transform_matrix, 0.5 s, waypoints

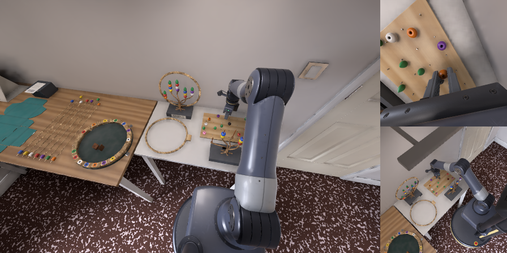R 611 51 60, -1 0 -100, 97 -26 -1, 19. Base. Camera 14 168 714, 58 12 -81, 20 -98 0
matrix: 0.257 0.966 -0.006 0.611 0.966 -0.257 0.004 0.051 0.003 -0.007 -1.000 0.060; gripper: 0.019
base: 0.000 0.000 0.000

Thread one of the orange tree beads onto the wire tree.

matrix: 0.257 0.966 -0.003 0.531 0.966 -0.257 -0.003 0.063 -0.004 -0.002 -1.000 0.153; gripper: 0.009
